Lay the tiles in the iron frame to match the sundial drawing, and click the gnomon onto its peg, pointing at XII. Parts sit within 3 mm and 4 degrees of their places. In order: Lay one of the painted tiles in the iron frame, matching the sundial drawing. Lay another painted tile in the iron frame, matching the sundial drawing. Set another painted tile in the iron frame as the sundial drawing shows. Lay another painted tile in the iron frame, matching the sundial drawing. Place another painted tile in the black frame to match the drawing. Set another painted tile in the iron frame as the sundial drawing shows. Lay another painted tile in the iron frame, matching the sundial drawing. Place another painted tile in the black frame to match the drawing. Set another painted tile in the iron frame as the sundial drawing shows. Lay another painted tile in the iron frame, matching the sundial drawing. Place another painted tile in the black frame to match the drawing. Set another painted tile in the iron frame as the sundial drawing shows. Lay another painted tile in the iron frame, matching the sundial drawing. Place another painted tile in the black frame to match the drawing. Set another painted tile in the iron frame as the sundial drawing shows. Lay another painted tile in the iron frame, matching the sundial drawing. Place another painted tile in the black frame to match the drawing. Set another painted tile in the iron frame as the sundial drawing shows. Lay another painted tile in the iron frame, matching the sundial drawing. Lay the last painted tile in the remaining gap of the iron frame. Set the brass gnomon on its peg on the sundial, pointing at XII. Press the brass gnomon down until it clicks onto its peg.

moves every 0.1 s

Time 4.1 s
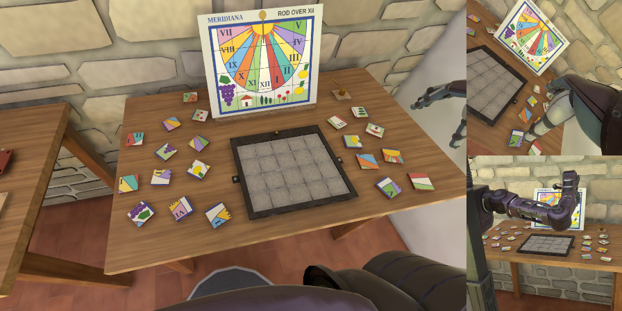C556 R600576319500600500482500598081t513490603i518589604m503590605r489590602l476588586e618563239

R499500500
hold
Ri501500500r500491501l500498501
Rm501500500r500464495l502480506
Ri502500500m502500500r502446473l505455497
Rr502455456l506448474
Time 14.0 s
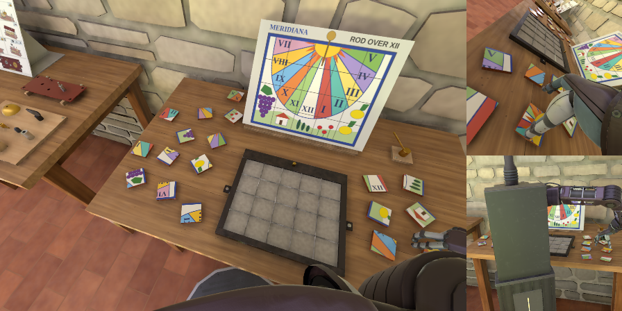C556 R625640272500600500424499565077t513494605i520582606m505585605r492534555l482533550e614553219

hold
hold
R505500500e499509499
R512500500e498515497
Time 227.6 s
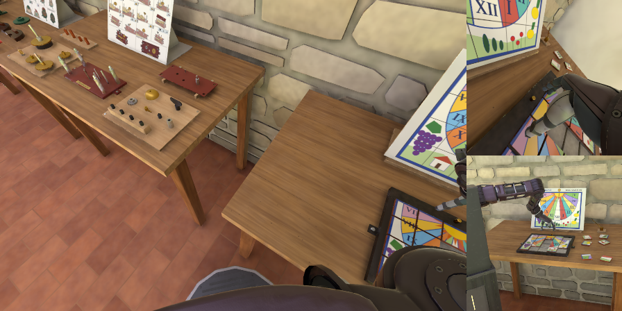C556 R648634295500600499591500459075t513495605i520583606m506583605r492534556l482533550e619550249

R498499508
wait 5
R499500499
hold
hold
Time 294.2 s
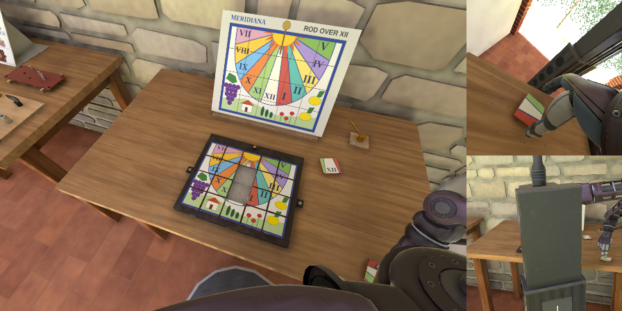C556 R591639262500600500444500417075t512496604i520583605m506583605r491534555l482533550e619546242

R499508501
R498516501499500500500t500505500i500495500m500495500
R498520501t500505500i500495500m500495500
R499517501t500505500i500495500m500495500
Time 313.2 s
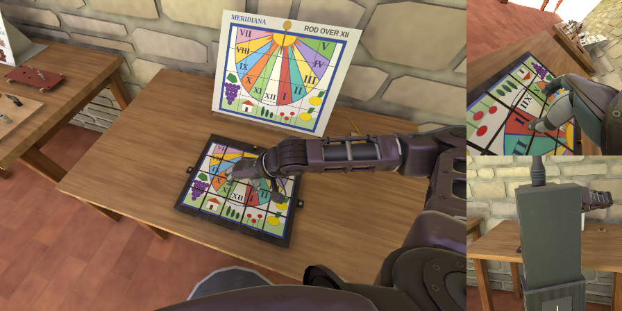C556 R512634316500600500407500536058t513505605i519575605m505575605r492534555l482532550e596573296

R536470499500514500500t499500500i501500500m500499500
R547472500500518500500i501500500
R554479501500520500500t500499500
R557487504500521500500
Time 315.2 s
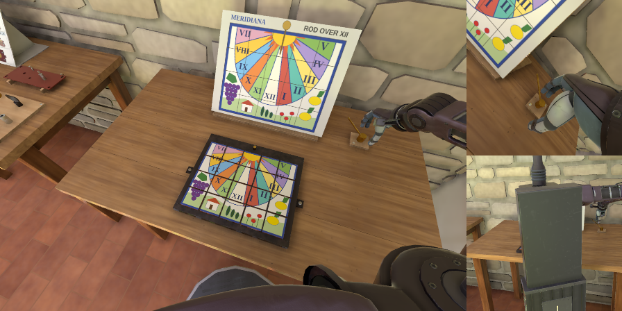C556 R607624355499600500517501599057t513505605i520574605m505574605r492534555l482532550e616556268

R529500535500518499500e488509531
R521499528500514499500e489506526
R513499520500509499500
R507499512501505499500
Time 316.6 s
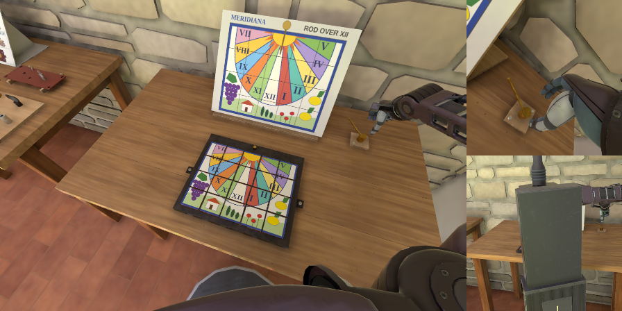C556 R616628366500600500534500594050t513508605i520570605m505570605r492534555l482532550e610561280

R498535499i500495500m500495500
R499530499t500504500i500495500m500495500
R499521499t500504500i500495500m500495500
R499514499t500504500i500495500m500495500
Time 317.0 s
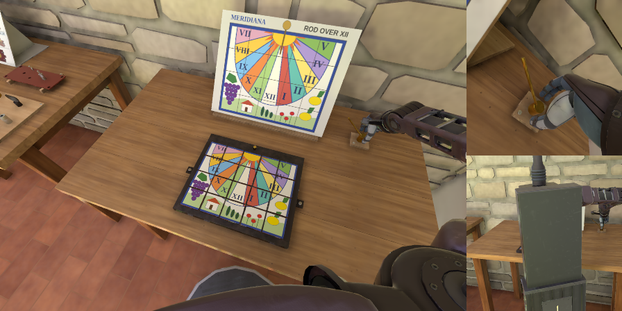C556 R616641366499600500533500594039t513512605i520564605m505564605r492534555l482532550e607566283

R499508499t500504500i500495500m500495500
Rt500504500i500495500m500495500
R499501499t500505500i500495500m500495500
Rt500505500i500495500m500495500
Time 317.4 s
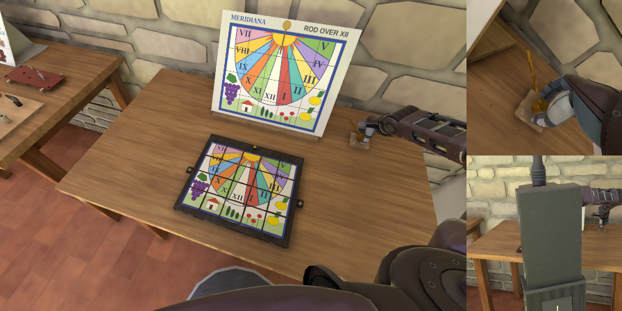C556 R616644366500600500533500594029t513516605i520558605m505558605r492534555l482532550e607567284

Rt500505500i500495500m500495500
Rt500505500i500495500m500495500
Rt499506500i500495500m500495500
Rt499503500i500499500m500494500
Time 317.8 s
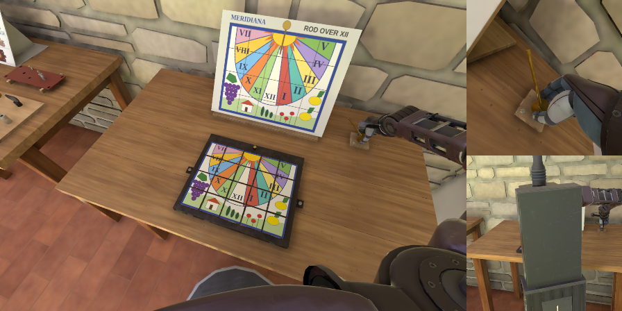C556 R616644366500600500533500594019t513521605i520553606m505552606r492534555l482532550e607567284

Rt500504499i500498499m500498499
Rt501509497i499496498m500497497r500500499l500501499
Rt501510497i499495498r500500497l501500498
Rm500496498
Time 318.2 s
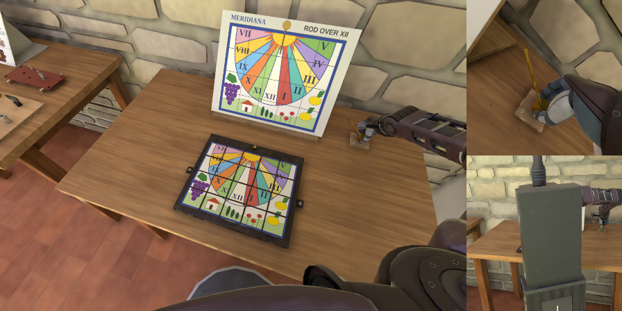C556 R616644366500600500533500594017t513522604i520553605m506552605r492534554l482533548e607567284

Rt501509498i499495499l501500498
Rr500500498l500500498
Rr500500498l500500498
hold
Rr500500498l500500498
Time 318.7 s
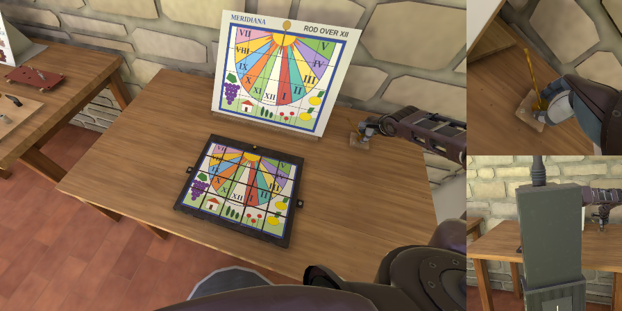C556 R616644366500600500533500594017t513522604i520553605m506552605r492534551l482533546e607567284

R498498499
hold
Rr500501498l500501499
hold
hold
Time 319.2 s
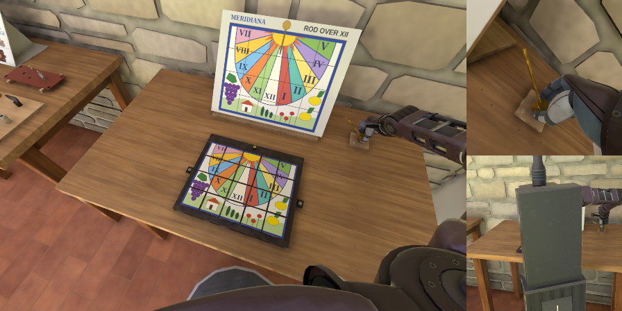C556 R616644366500600500533500594017t513522604i520553606m506552605r492534549l482533544e607567284

R498490499
R498481499
R499473499i499494498r499501499l500501499
R498471499500499500500
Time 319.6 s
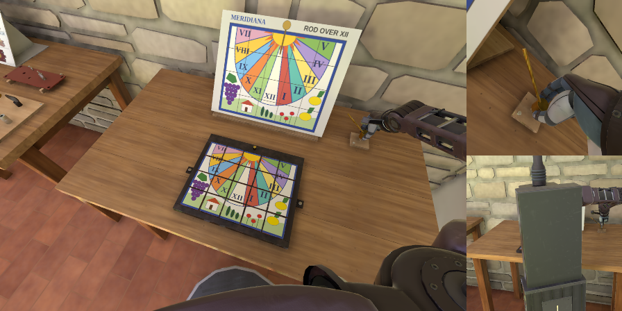C556 R616639365500600500533500594017t513522604i520553606m506552605r492535548l482534544e608565282

R495474497500497500500
R489479495500494500500t501511497m499495498
R481487491500490500500t501512497i499493498
R472494488500487500500t501513497r500501499
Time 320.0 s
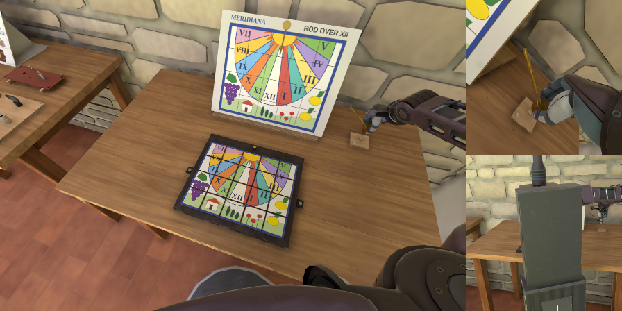C556 R612630364500600500526500597017t513523604i520552605m505551605r491535547l482535543e611562279

R465498486500483500500
R459499485500481500500
R457499485500479500500
R455500486500479500500
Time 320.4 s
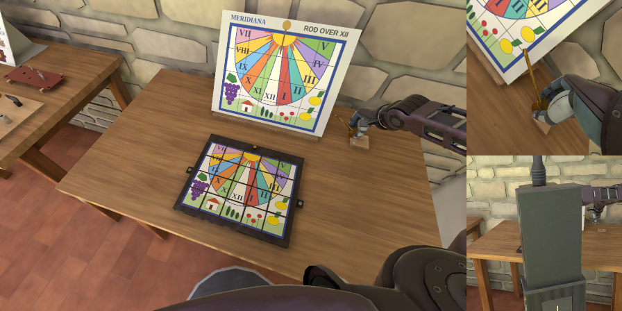C556 R598630359500600500503500600016t513523605i520553605m505551605r491536547l482535543e613560275

R455500487500478500500
R456500488499479500500
R456499490499479501500
R455499491500479501500e496499510
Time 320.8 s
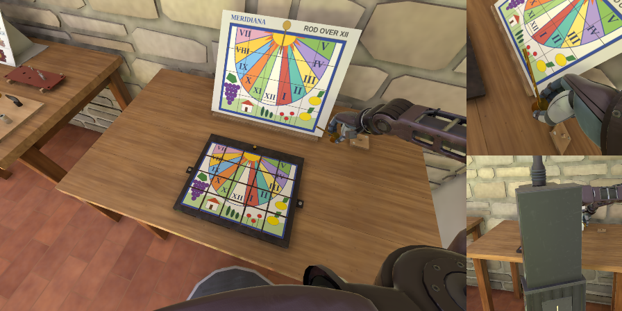C556 R584630355501600500478500598016t513523605i520553605m505551605r491536547l482535543e612561275

R454499492500479501500e495499511
R454499494500479500500e493501514
R454500495499479500500e491506516
R453499496500478500500
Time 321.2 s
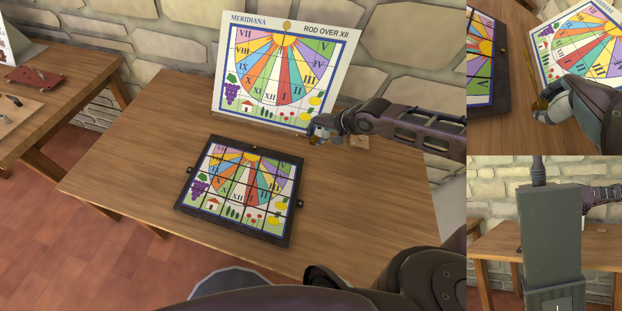C556 R565630353500600500449500586016t513523605i520553605m505551605r491536547l482535543e610561281

R455499497500479500500
R455499498500479500500
R454499500500479500500
R454499501500479501500
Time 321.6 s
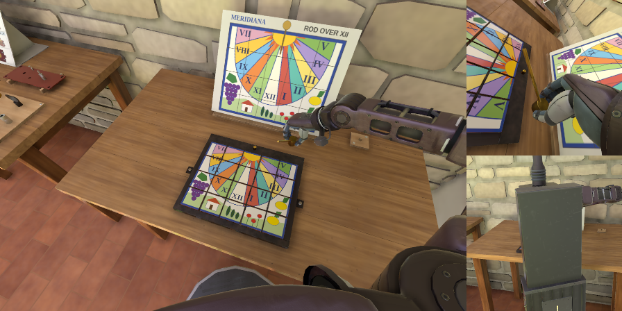C556 R548630352501600500427500569016t513523605i520553605m505551605r491536547l482535543e605564289

R454499503500479501500
R455499503500479500500
R459500504500481500500
R464501504500484500500
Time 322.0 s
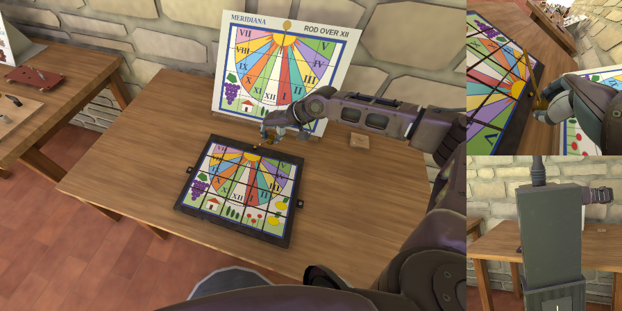C556 R531630354500600500411500546016t513523605i520553605m505551605r491536547l482535543e596567298

R472505503500487500500e480505517
R480508502500491500500
R488511501501495500500
R494512500500497500500
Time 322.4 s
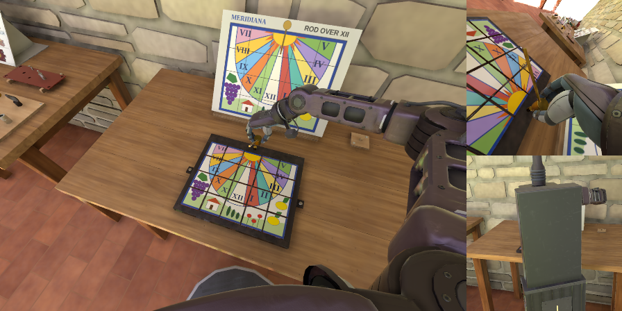C556 R523633355500600500406500534016t513523605i520553605m505551605r491536547l482535543e590570304

R497510500
R499507499
hold
hold
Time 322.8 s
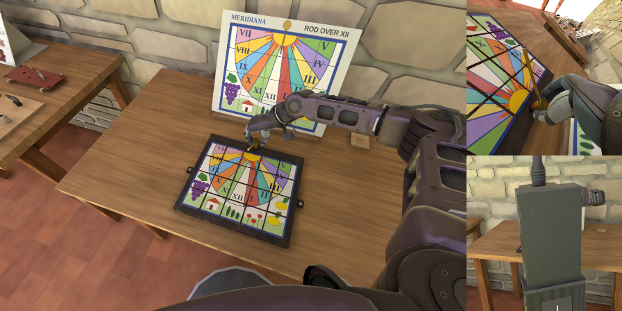C556 R523636355500600500406500533016t513523605i520553605m505551605r491536547l482535543e588572304

R499499499t500512497i499492498m500496499
hold
hold
R499500500498498501500
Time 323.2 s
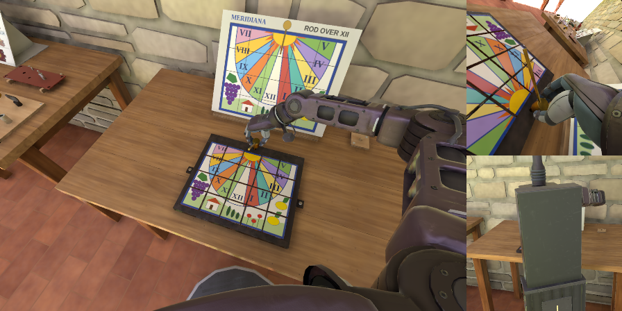C556 R523636355500600500406500533016t512523605i520552606m505551605r491536547l482535543e588572304

R499502500497496501500
R499504500496496501500
R499506499497497501500
R499508499
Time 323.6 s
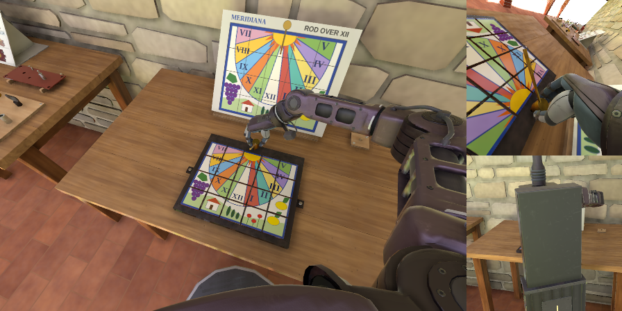C556 R522638355499600495404500528016t512523605i520552606m505551605r491536547l482535543e586573305

R499509499
R499509499
R499507499
R499504499
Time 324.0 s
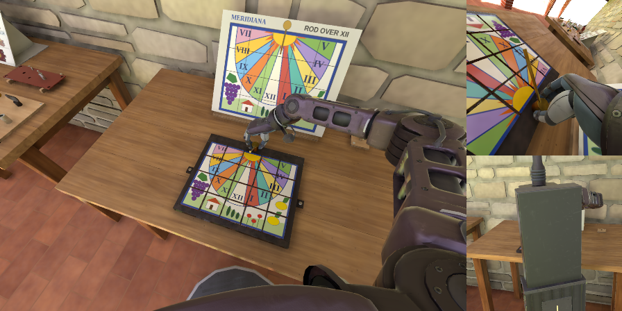C556 R522641355498600495404500528016t512523605i520552606m505551605r491536547l482535543e585575305

R499502499
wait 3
R499499499
hold
hold
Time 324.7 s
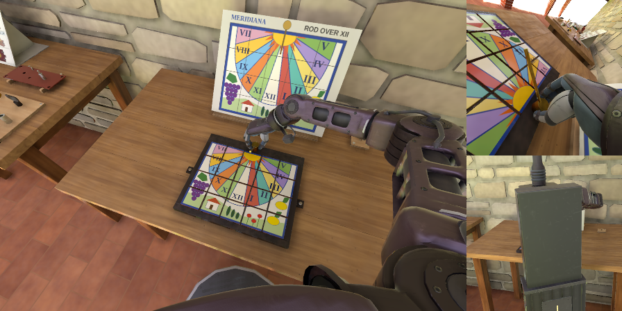C556 R522642356498600495404500528016t512523605i520552606m505551605r491536547l482535543e585576305

hold
R499500499t501508498i499495498m500497499
Rt500501500i500499500m500499500
Rt500498500i500502500m500502500
Rt500496500i500504500m500504500
Rt500493500i500510500m500510500r500499501l500500501
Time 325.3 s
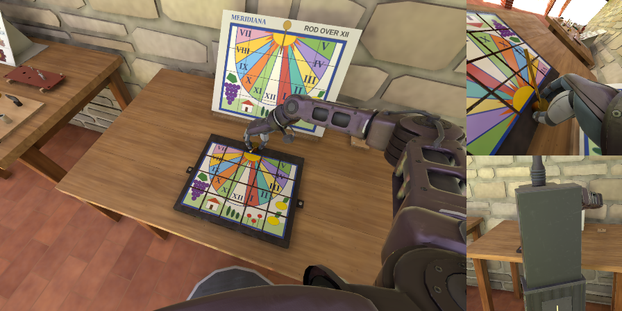C556 R522642356498600495404500528019t512521605i520553606m505552605r491536547l482535543e585576305

Rt501492500i500510500m500511500l501498502
Rt501497500i500507500m500508500r500498505l500499504
Rm500503500r500499503
Rr500499503l500500502
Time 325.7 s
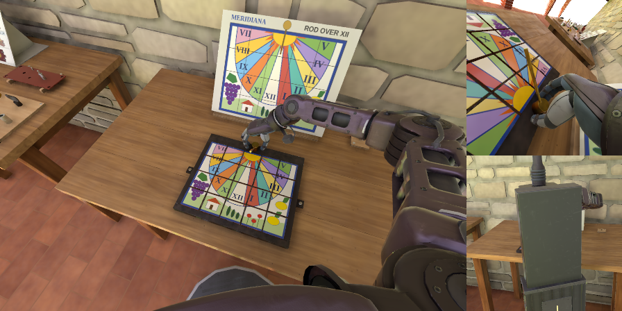C556 R522642356498600495404500528036t513515605i520563606m505563605r491534550l482533545e585576305

Rt500501500r500500504l500500501
Rl501500501
Rr500500504
Rr500500502l500500501
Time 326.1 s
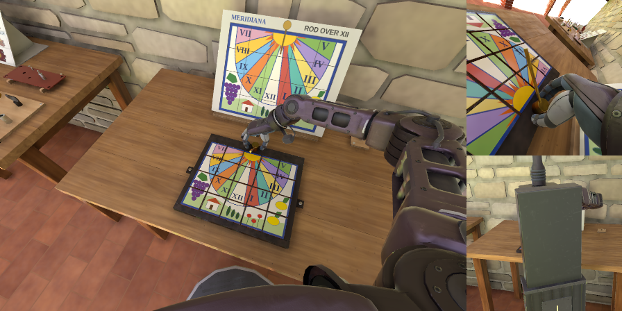C556 R522642356498600495404500528035t513516605i520563606m505563605r491534554l482533547e585576305

R500500499l500500501
R500498499l500500501
R500493499l500500501
R499487499l500500501
R498483500
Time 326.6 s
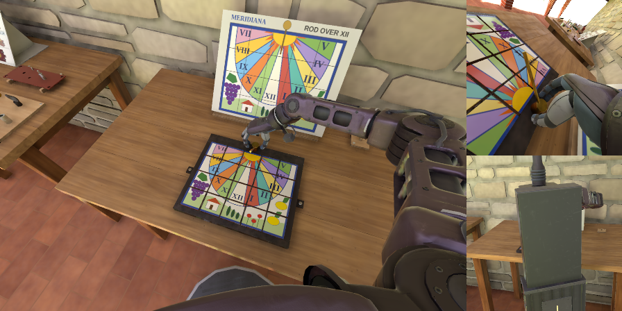C556 R522640355498600495404500528035t513516605i520563606m505563605r492534555l481533549e586575305

R495484501l501500501
R489489503
R485494505
R487499504
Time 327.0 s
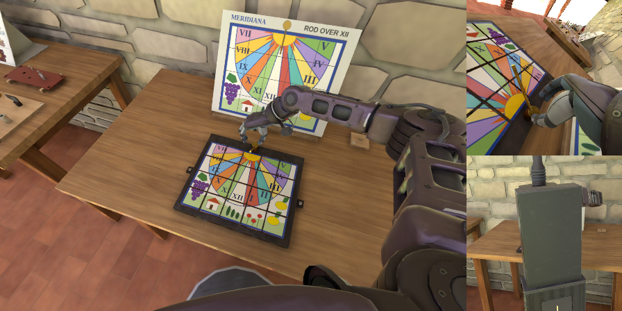C556 R519635357498600495404500528035t513516605i520563606m505563605r492534556l482533550e584573307

R491500503
R496500501
hold
hold
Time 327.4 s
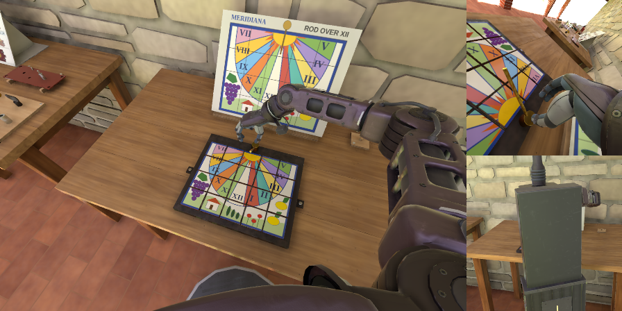C556 R517635358498600495404500528035t513516605i520563606m505563605r492534556l482533550e582574308

hold
R499501498
R498504498
R498506498
R499506499
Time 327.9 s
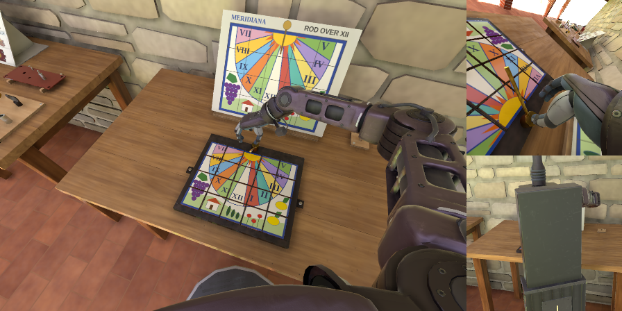C556 R517637358498600495404500528035t513515605i520563606m505563605r492534556l482533550e582574308

R500506499
R500508499
R500510499
R500512499
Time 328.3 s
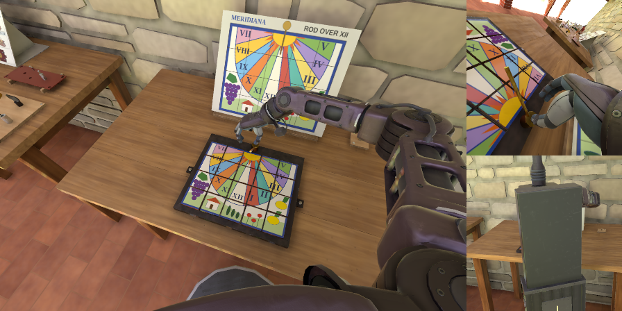C556 R517637358499600495404500528035t513515604i520563606m505563605r492534556l482533550e581575309

R499501501
R500500500
hold
Rt499501500
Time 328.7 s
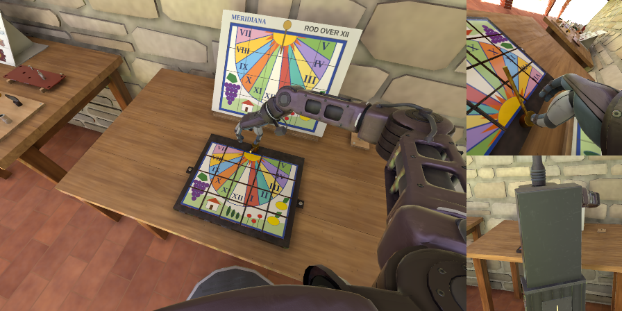C556 R517637358499600495404500528035t514516605i520563606m505563605r492534556l482533550e582574308

hold
hold
R500500498t499501500
R502499497
R505497496t499501500
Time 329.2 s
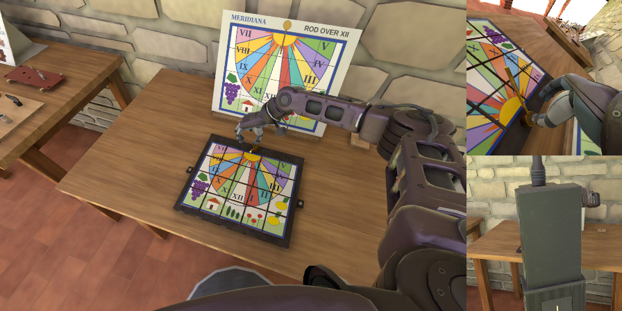C556 R517637358499600495404500528034t512517605i520563606m505563605r492534556l482533550e582574307

R511496494
R515497491t500499500
R513502492
R507505495
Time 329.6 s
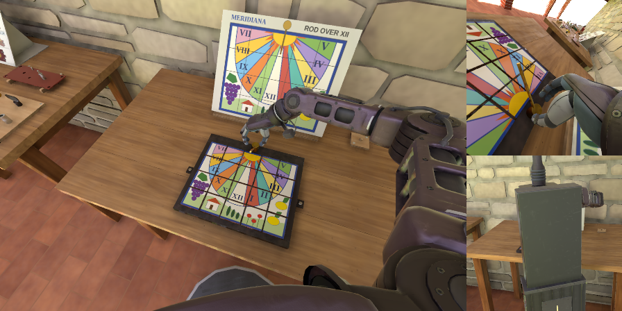C556 R522636355498600495404500528034t512516605i520563606m505563605r492534556l482533550e586574305

hold
hold
R499500499
hold
hold
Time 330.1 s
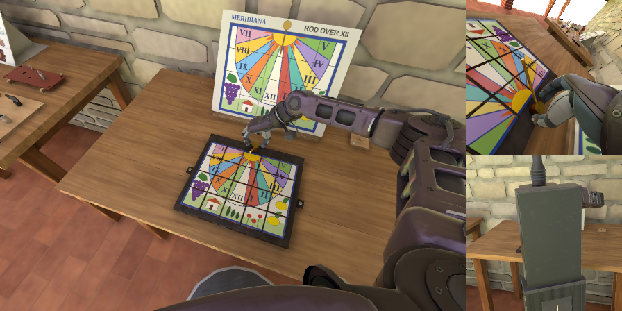C556 R523638355498600495404500528034t512516605i520563606m505563605r492534556l482533550e587574304

hold
R499505500t501505500i500494500m500495500
R499510500
R499511500i500494500m500495500
R499506499t500504500i500493500m500495500
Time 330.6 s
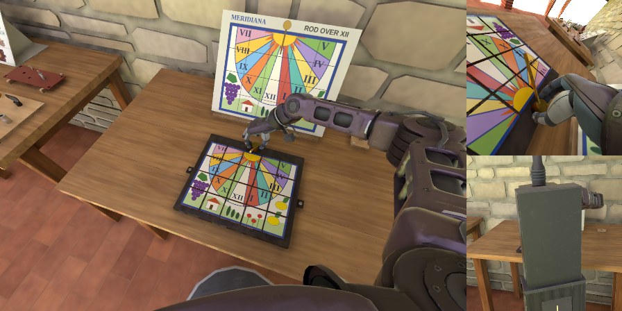C556 R522641355498600495404500528025t513520605i520558606m505558605r492534556l482533550e586576304

Rt500504500i500494500m500495500
R499500499t500504500i500493500m500495500
Rt500499500i500498500m500494500
Rt500504499i499496499m500498499
R500500499t501509498i499495498m500497498r500500498l500500499
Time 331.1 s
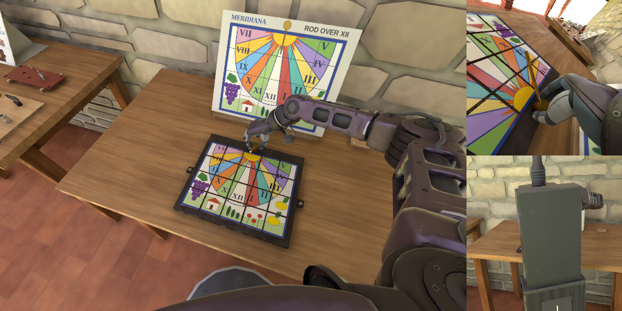C556 R522641355498600495404500528019t513521605i520553606m505553606r492534556l482533550e586576305

Rt501512497i499494498m500497498l500500498
Rt501509498i499495498r500500497
Rl501500498
Ri499494498m500496498r500500498l501500498
Rr500500498
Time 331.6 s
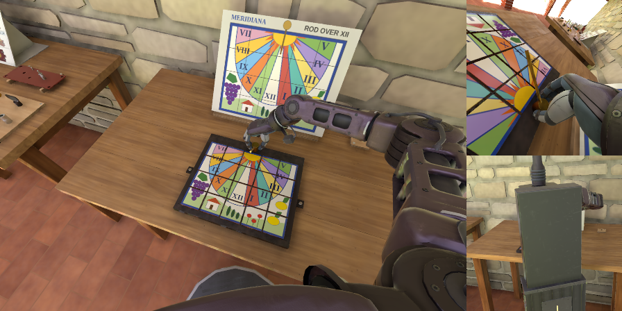C556 R523642355498600495404500528018t513523604i520553606m505554605r492534552l483533547e586576304

Rr500500498l500500498
Rr500500498l500500498
R499498499r500500498
Rr500500498l500500498
R499497499
hold
Rt500509497r500501499l500501499
Rt501511497i498493498m500495498
Rr500501499
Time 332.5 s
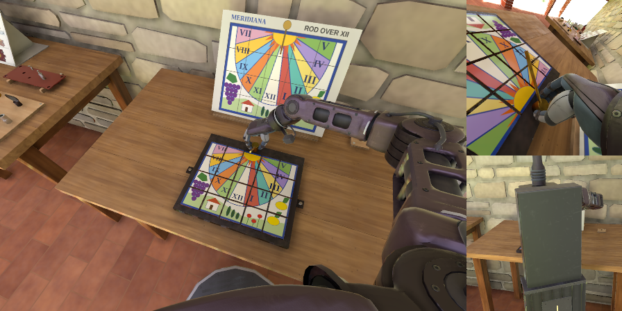C556 R522641355499600495404500528018t513523604i520553606m505554605r492535548l482535543e586576304

Rr500501499l500501500
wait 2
R500498499t500506499i500496499m500497499
Rt499500500i500499500m500499500
R500495499t500498500i500502500m500502500
R500488499t500496500i499504500m500504500
R500476499t500490499i500513499m500511499r500500501l500499502
